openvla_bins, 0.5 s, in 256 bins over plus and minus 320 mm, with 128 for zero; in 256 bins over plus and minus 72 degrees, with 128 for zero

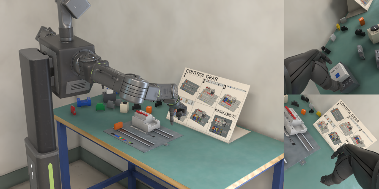R 156 119 2006, 1 94 35, 55 -30 78, 37, tips 13 5 104, 13 73 105, 5 36 62, -8 34 55, -17 33 50. L -200 -50 2625, 1 94 35, -96 11 -26, 39, tips 13 -3 105, 13 -74 105, 5 -37 63, -8 -34 56, -18 -33 50. Base. Camera 973, -1 -94 -35

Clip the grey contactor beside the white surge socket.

128 128 128 128 128 128 117 128 128 128 128 128 128 128 128 128 128 128 128 128 128 128 128 133 130 129 129 128 105 128 125 128 128 130 128 128 128 127 128 128 128 128 128 128 128 128 128
